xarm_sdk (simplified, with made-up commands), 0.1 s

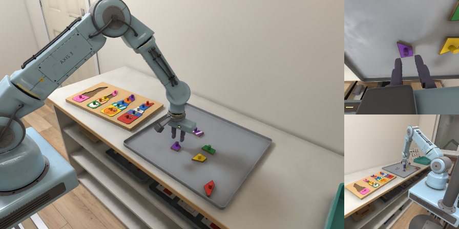R 554 -194 61, 0 0 -100, 19 -98 0, 26. Base. Camera -6 -645 637, 64 54 -55, 66 -75 4
arm.set_servo_cartesian([553.8, -194.0, 61.4, -179.9, 0.2, 11.1])
arm.set_gripper_position(310)
base.move(0.0, 0.0, 0.0)

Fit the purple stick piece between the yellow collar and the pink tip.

arm.set_servo_cartesian([553.7, -195.4, 58.0, -180.0, 0.1, 11.0])
base.move(0.0, -0.1, 0.0)
